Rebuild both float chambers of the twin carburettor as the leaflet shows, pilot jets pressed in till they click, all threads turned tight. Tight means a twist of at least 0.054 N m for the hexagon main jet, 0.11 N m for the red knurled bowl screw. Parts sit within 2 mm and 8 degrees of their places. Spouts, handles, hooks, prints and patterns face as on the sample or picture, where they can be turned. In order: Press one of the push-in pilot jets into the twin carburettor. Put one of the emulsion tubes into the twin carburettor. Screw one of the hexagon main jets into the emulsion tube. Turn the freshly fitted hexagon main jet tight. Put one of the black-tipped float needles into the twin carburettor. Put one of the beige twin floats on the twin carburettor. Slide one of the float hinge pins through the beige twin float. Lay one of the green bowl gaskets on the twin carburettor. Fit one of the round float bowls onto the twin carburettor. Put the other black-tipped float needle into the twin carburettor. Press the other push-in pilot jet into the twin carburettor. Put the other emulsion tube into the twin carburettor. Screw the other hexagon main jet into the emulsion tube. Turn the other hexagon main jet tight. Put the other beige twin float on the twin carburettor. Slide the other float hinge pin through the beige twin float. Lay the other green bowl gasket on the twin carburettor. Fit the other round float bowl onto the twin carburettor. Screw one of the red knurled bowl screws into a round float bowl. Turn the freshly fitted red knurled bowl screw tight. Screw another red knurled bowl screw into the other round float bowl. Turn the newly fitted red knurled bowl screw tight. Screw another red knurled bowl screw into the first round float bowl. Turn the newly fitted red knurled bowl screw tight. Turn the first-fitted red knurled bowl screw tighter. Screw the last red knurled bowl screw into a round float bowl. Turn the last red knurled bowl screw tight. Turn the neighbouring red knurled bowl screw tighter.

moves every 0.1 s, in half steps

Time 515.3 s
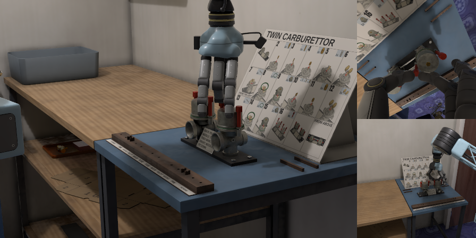C513 R529571594499600501471500404006t500484659i530594676m500514661r470594676e422460584

R498502499498542499500
hold
hold
hold
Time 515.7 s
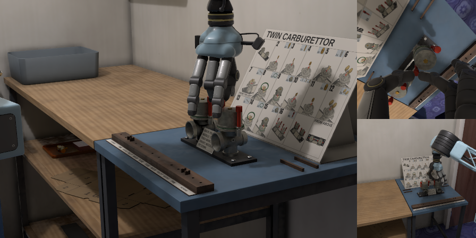C513 R529571595500600500454500411007t500484659i530594676m500514661r470594676e420462586

R500500500t500512492m500480488
Rt500503499m500495498
R500494500t500499500m500501500
R500488500500498500500
R501482498500486500500t500499500
R502484494500470500500t500498500i500506497m500502500r500506497
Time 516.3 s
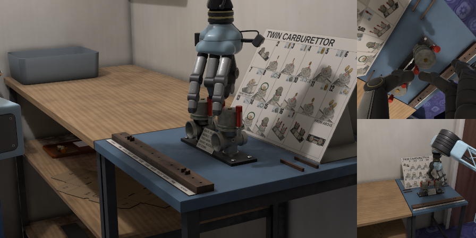C513 R529569595499600500457500410008t500483659i530594676m500514661r470594676e420461585

R506488489500444500500t500496499i500518491m500504499r500518491e511474485
R509490486500422500500t500497499i500520489r500520489e517468480
R509490486502412501500i500518488r500518488e520464477
R507494485502410501500i500512491m500501500r500512491
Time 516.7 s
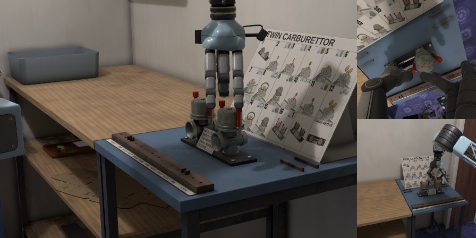C513 R530567592499600500503500400014t500480658i530614666m500518660r470614666e423454581

R507496485500410500500i500510492r500510492
R509496486501408498500i500507494e524462472
R509496486500406500500r500504497e524464472
R507496485500406500500e526464471
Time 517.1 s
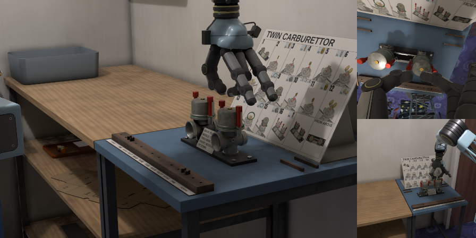C513 R532567590499600500555501417015t500480658i530623658m500518660r470623658e428447576

R507498485500406500500e528464467
R507498483501406498500e528464465
R509498484501406498500r500502498e528466465
R509498486500406500500r500502498e530468466
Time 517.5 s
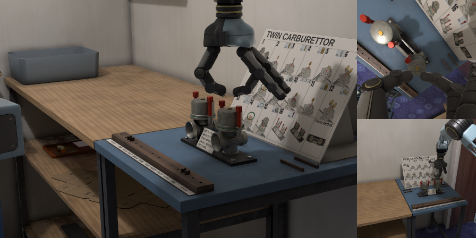C513 R533566587500600500597500476015t500480658i530624657m500518660r470623658e434439569

R507500485500404500500e533470464
R509502486500402500500e533470462
R507502483500402500500e534470460
R509502484500402500500r500503497e534472460
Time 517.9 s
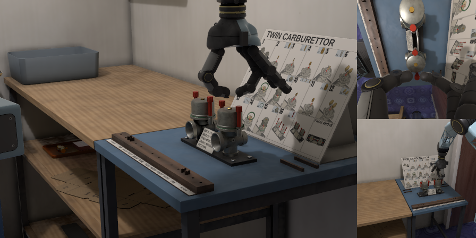C513 R535566584499600500590501543015t500480658i530624657m500518660r470623659e440433561

R507504483500402500500e534474460
R509502484500402500500e534476459
R507504483500404500500e534478460
R509506486500406500500e533482462
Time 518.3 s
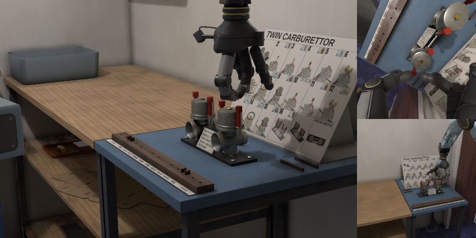C513 R536567581499600500550501586015t500480658i530624657m500518660r470623659e447428553

R506510487500414500500e532486466
R505510491500436500500e524492476
R504510493500462500500e515496486
R501506496500484500500e508500494
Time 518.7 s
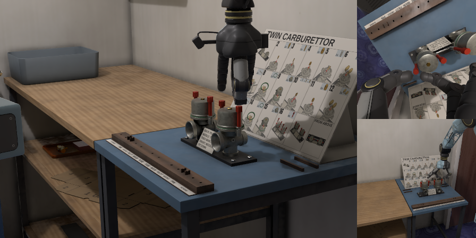C513 R537569579499600500498500600015t500480658i530624657m500518660r470622659e453427548

hold
hold
R500506500500500500500
R502514501
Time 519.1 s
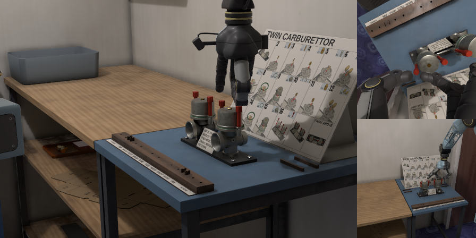C513 R537570579499600500496500600015t500480658i530624657m500518660r470622659e453427548

R500514500
hold
hold
R500498500
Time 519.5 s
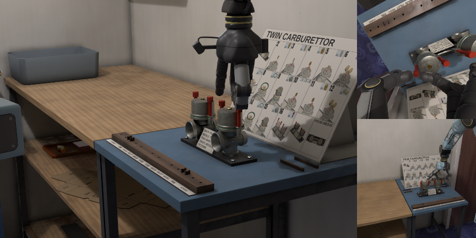C513 R537571579499600500496500600015t500480658i530624657m500518660r470622659e454428549

hold
R500500500500502500500t500504500m500497500r500502498
R500500500500504500500t500505500m500495500
R500500500500514500500m500495500
R500498500500526500500t500504500m500495500
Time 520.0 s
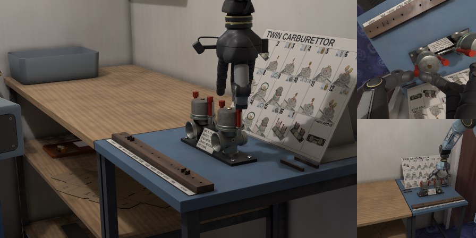C513 R537571579499600500500500600008t500483658i530624657m500514660r470622660e453428549

R500500500500550500500t500500499m500499499
R500500500500576500500t500502498i500498502m500495497r500502498e477516532
R500502500500596500500t500503498i500496504m500494497r500501499
R500502500500604500500i500495505r500500499
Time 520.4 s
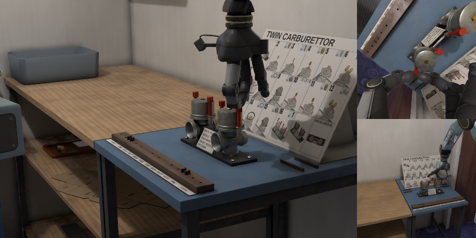C513 R538571579499600500545500589007t500483658i530623658m500514660r470620661e450430554

R501500498500604500500t500504498i500495504m500494497r500499500e470526541
R501500498500602500500t500505498i500498502m500493497
R498502499500600500500t500505497i500499501m500492496r500502498
R499502497500600500500i500497502m500491496r500503497e473530538
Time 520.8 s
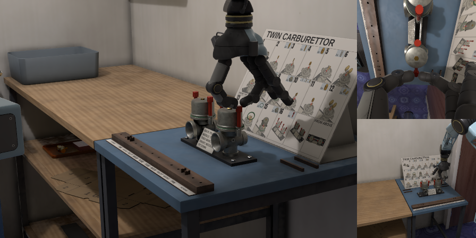C513 R538571579499600500593501537007t500483658i530619662m500514660r470615666e444435562

R499502497500600500500t500506497i500499501m500490495
R499502497497600501500
R499502497499600502500t500507496i500498502m500489494r500504497e475534538
R498502499500600500500i500499501m500488493
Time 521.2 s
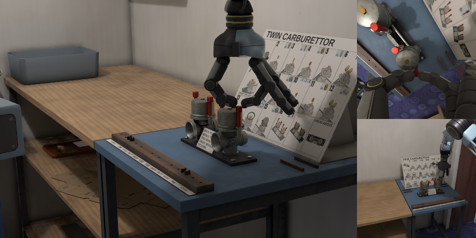C513 R538571579499600500595501469007t500484658i530618663m500514660r470613667e439442569

R496502499500598500500
R496502499499596502500t500508495i500499500m500486492r500502498e477538532
R496502499499596502500
R496502499498596499500t500509495i500499501m500485492r500501499
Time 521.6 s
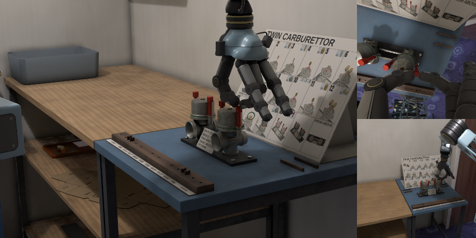C513 R538571578499600500554501416007t500484658i530615665m500514660r470613667e435449575

R496502499500594500500t500509494i500494504m500484491r500502498e481536527
R496502499499594502500
R496502499499596502500t500510494i500497502m500482490r500503498
R498502499499594502500t500511493i500496502m500482489r500504497e483538526
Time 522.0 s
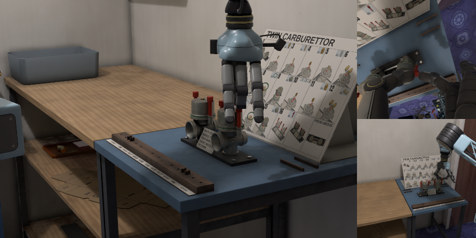C513 R538571578499600500500500400007t500484658i530610668m500514660r470610669e431456580

R497502501500594500500
R497502501498574499500i500496503m500481488r500501499
R497502501499538502500t500512492i500496502m500480488r500498501
R500502500499510502500i500496502m500479487r500496503
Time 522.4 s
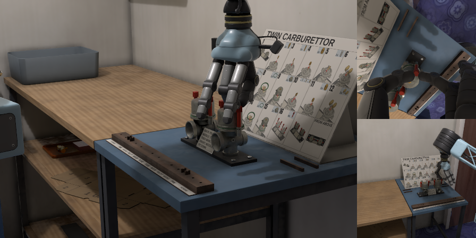C513 R538571578500600500445500417007t500484658i530606671m500514660r470613667e429461584

Rt500513492r500495503
Rt500513491i500498501m500478486r500495503
Rt500510494m500483490r500499501
R500500500500496500500t500504498i500499500m500494497r500502499
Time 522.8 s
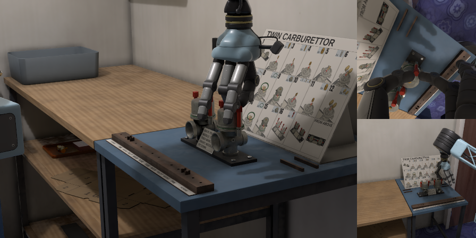C513 R538571578499600500445499417007t500484658i530603672m500514660r470608670e429461584

R500500500500488500500t500499500i500501500m500500501r500503498
R500496500500458500500m500501500e502488492
R500494500500428500500t500498500
R500494500501408498500m500502500r500503498e509466480
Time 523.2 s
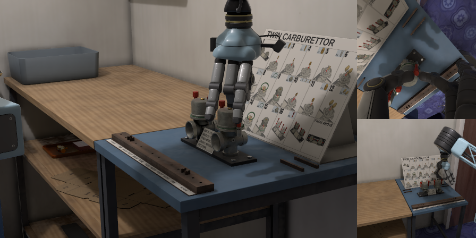C513 R538571578499600500468499405008t500483658i530604672m500514661r470607671e430458582

R503496499503404499500t500497500i500504497m500503500r500503498
R501500498500404500500t500498500i500507495r500505496
R500500500500404500500i500513491r500512491e517464474
R500498500500404500500i500513491r500511492
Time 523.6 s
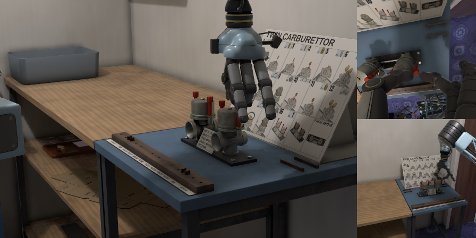C513 R538571578499600500534500406013t500481658i530611667m500517661r470608670e433451577

R500498500500406500500i500511492r500511492e515468473
R500498500500406500500i500508494r500505496
R500500500500404500500i500505496r500505496e517468472
R500498500503404499500i500503497r500506495
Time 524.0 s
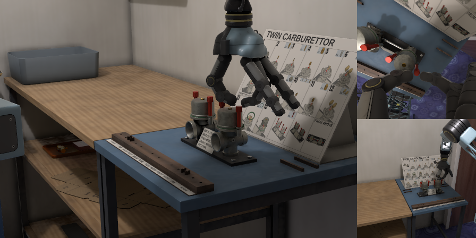C513 R538570579499600500585501447013t500481658i530623658m500517661r470618663e437444571

R500500500503402499500r500506494
R500500500500402500500e523468468
R500500500500400500500i500501499r500503497
R500500500500400500500t500501500r500503497e523474468
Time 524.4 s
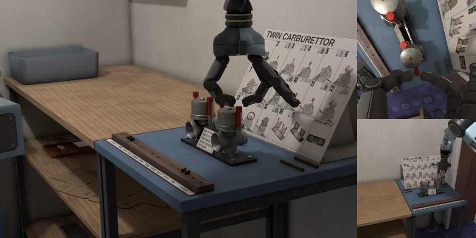C513 R538571579499600500599501513013t500480658i530624657m500517661r470620661e442437564

R501498498500400500500r500503497
R500500500500398500500r500503497
R499500502500396500500r500503497e527474462
R503498499500396500500r500503497
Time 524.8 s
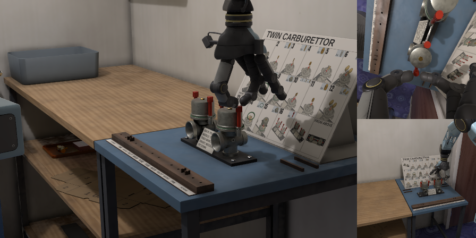C513 R538571579499600500566501575013t500481658i530624657m500517661r470619662e447432557

R500500500500398500500
R500506500500398500500r500506494e531482464
R500508500500412500500
R500506500502448501500
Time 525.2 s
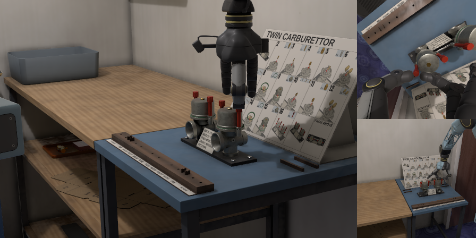C513 R538571579499600500503500600013t500481658i530624657m500517661r470618663e453428550

hold
hold
hold
R500498500500504500500t500503500m500496500
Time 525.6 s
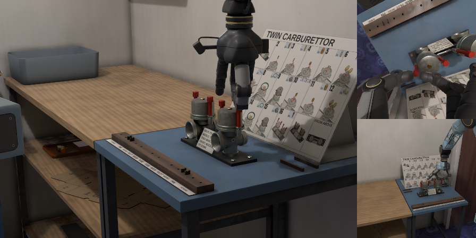C513 R538572579499600500495500600013t500481658i530624657m500517661r470619662e454428548

R500498500500508500500t500505500m500494500
R500500500500520500500
R500500500500536500500t500500499m500494499
R500502500500564500500t500503497i500498502m500494496r500505496e478516531
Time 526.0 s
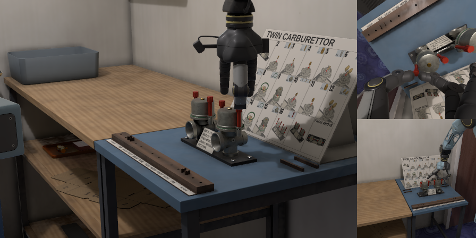C513 R538571579499600500509500600007t500483659i530624657m500514661r470619662e453428549

R500504500500588500500i500496504r500503497
R500506500498602499500i500495504r500502498
R500506500498606499500i500495504
R500508500500606500500t500505498i500495504m500494497r500501499e473532546
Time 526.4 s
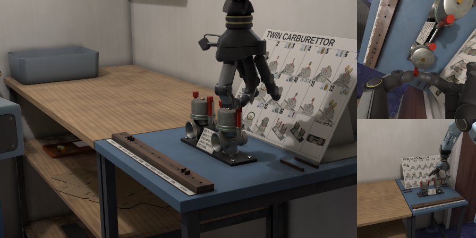C513 R538572579499600500567500574007t500483658i530619661m500513660r470618663e447432557

R500510500500606500500e473536546
R500512500499606502500i500496503m500492497r500502499e475538545
R501512498499604502500e476538541
R501512498500602500500t500505498i500497502e476538541
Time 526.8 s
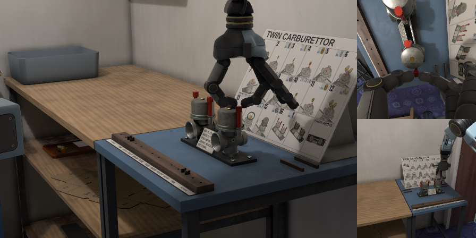C513 R538572579499600500599501511007t500483658i530615665m500514659r470618663e442439565

R501512498500600500500m500492497r500499500e477538539
R503512499500600500500i500498501r500498502e479540538
R503512499499600502500r500496503e480542536
R501510498497600501500e480542536
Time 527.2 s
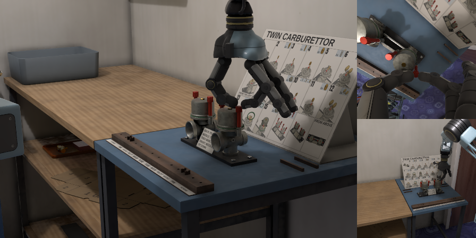C513 R538572579499600501584501445008t500482658i530613666m500513659r470616664e437445572

R499510497497598501500r500499501e481540534
R498510499500596500500t500504499i500501500m500496499r500499500e481540532
R498510499500596500500i500502499m500495499r500501499e482540530
R496510499500598500500i500503498r500503498e483540528
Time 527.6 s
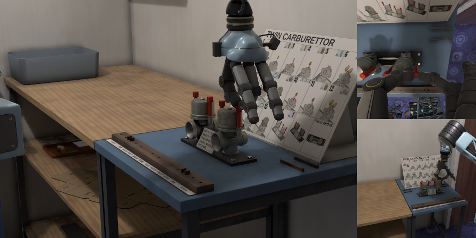C513 R538572578499600501539501408008t500483657i530614666m500514659r470614666e434452578

R498510499499598502500r500502498e483540528
R496510499499596502500e485542527
R496510499499594502500t500503499i500501499r500500499e486540525
R496508501498586499500e485536520
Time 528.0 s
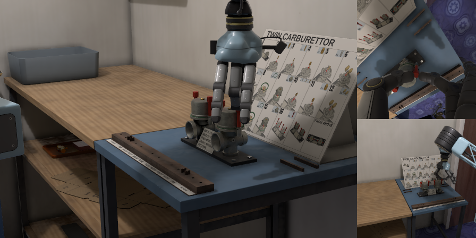C513 R538572578499600501474500403008t500483657i530616664m500514660r470615664e430459583

R498508499498554499500e491524514
R498510499500522500500e498514508
Re503506503
hold
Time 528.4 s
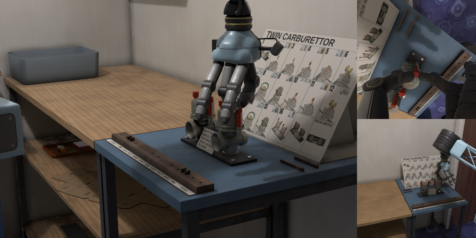C513 R538572578500600501445500417008t500483657i530616664m500514660r470617663e429462584

hold
R500504500
R498498499
R498496499
hold
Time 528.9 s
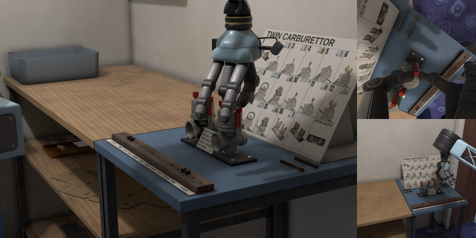C513 R538572578500600501445500417007t500483658i530616663m500514660r470617663e429462584

hold
Rm500495497r500500501
R500498500t500502499m500497499
R500496500t500499500m500500501r500499500
R500490500m500501500r500499500
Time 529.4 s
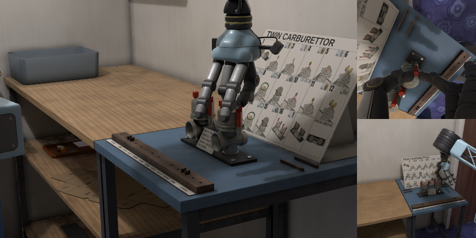C513 R538571578499600500445500417007t500483658i530616663m500513661r470617664e429461584

R500486500500498500500
R499484502500486500500t500497500i500501499m500504499r500502498
R496486505500468500500i500505496m500504500r500505496
R494488511500442500500t500498500i500506495r500506496e500476487
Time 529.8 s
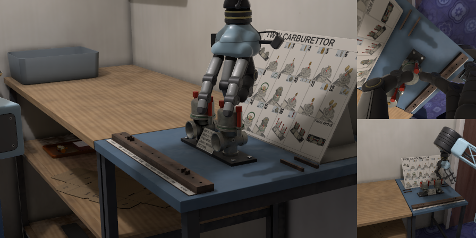C513 R537569579499600500453500412012t500481658i530617662m500516660r470618662e428459583

R493488515500418500500i500506495r500506496e501470484
R493492517500404500500i500504497e502466480
R493494517500400500500i500503498r500502499e505462477
R491494516500400500500e508462475
